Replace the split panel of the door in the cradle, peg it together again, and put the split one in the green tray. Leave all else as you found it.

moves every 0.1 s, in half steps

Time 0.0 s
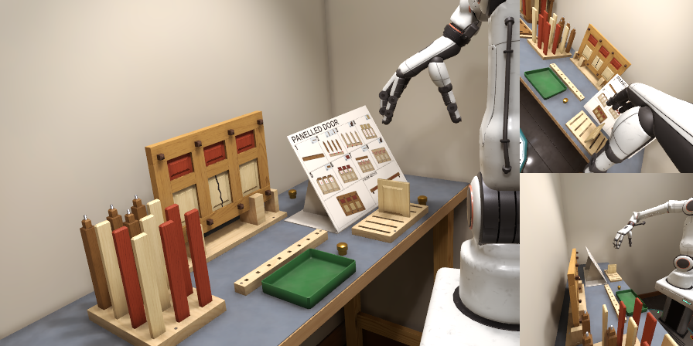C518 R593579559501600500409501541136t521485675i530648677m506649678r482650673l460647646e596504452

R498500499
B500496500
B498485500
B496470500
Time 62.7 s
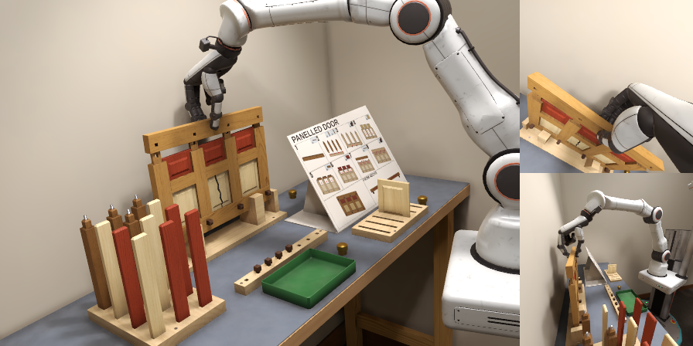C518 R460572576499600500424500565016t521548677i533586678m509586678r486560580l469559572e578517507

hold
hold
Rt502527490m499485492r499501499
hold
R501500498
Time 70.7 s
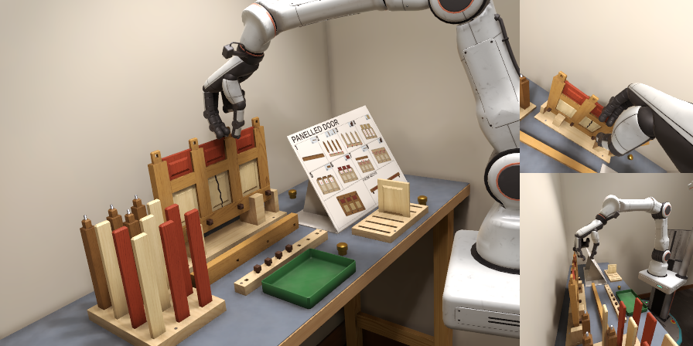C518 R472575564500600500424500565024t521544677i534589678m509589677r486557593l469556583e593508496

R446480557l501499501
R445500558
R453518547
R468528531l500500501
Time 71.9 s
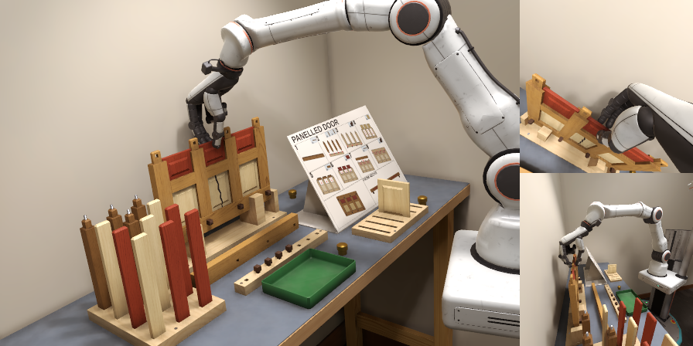C518 R460585577500600500424500565012t522549677i534581678m509583678r486557594l470556585e578517507

Rt500504500i500494500
Rt500504500i500494500m500494500
Rt500499500i500498500m500494500
Rm500494500
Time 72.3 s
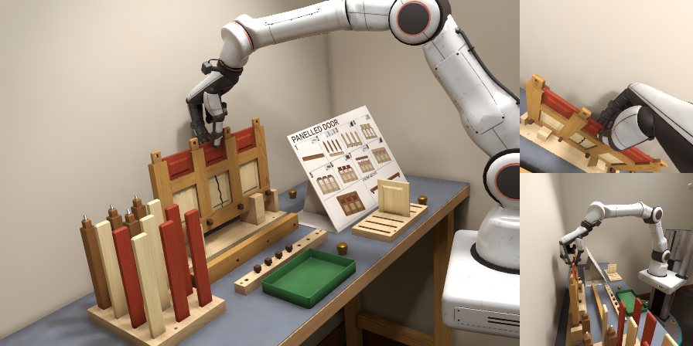C518 R460585577500600500424500565006t522550677i534577679m509577679r486557594l470556585e578517507

Rt500507498i499495498m500499498r500500499l501500499
Rt501516496i498492497m500498497r500501496l501500497
Rt502522493i498490496m500495496r500500496l501500496
Ri497489496m500492496r500500496l501501496
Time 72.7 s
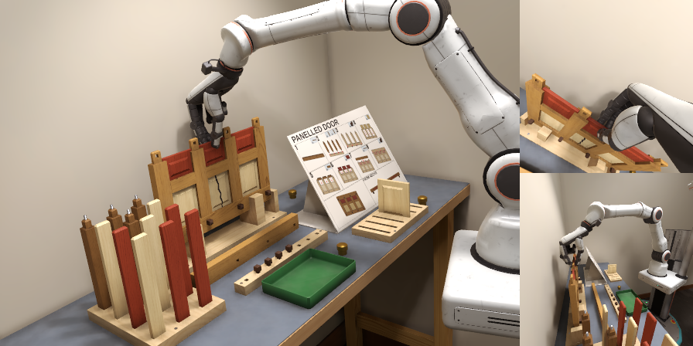C518 R460585577500600500424500565003t522553677i534576678m509577678r486557590l470556581e578517507

Rr500500496l501501496
Rr500500496
Rr500501496l500501497
Rr500501496l500501497
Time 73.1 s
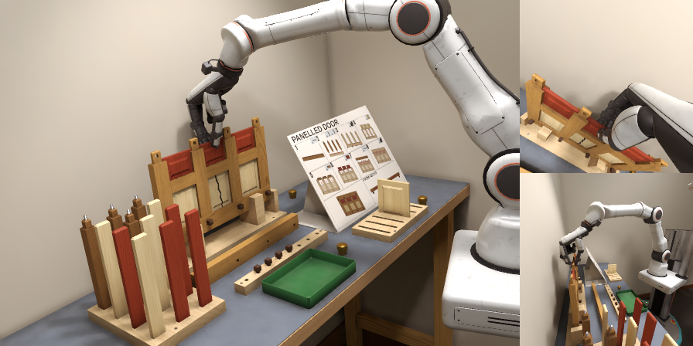C518 R460585577500600500424500565003t522553676i534576679m509577678r486558585l470557577e578517507

R503496500
R503490500r500501496l500501497
R503482500
R501466498
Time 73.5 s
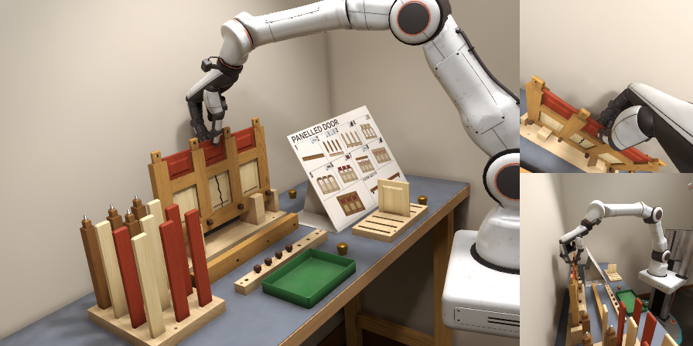C518 R460583577500600500424500565003t522553676i534576679m509577678r486559581l469559574e578517506

R501450498r499502498l500501498
R503436500
R503430500
R503426500
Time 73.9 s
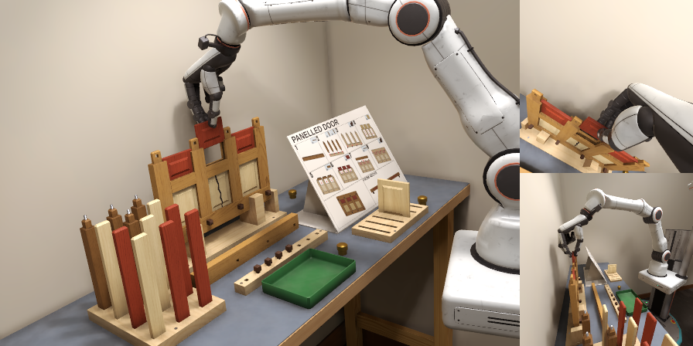C518 R460569577500600500424500565003t522553676i534576679m510577678r486560580l469560572e578517507

R505428496
R514440488
R529456479
R552472469500508500500
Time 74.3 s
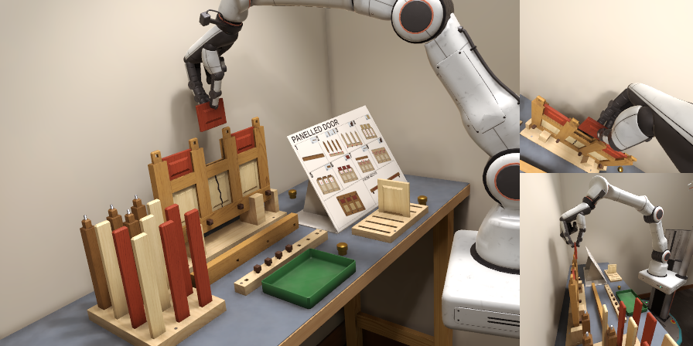C518 R464558574500600500424500565003t522553676i534576679m510577678r486560580l469560572e579516506

R577484463500518500500
R599498463500530497500
R615514470498540496500
R610540482499546494500
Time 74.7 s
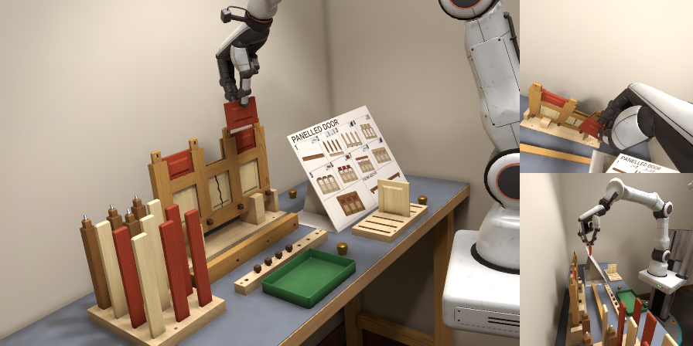C518 R483558567500600500439500579003t522553676i534576679m510577678r486560580l469560572e597507494

R604562490501548493500
R598578495501548493500
R596582497501548493500
R599586496501548493500
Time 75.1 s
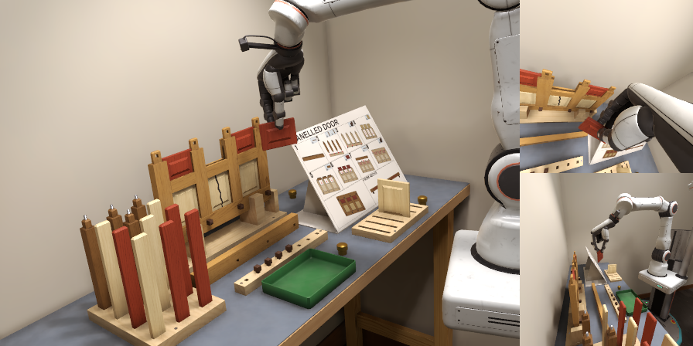C518 R507575565502600500475501597003t522553676i534576679m510577678r486560580l469560572e610504487

R599584496501548493500
R601586497499550494500
R599586496499550494500
R599586496501550493500
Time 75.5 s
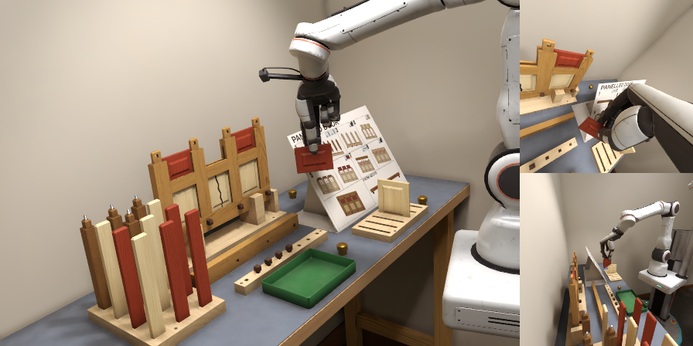C518 R528594564503600498512501599003t522553676i534576679m510577678r486560580l469560572e616504484

R598586498501548493500
R598586498501548493500
R598586498499550494500
R591582497499546494500
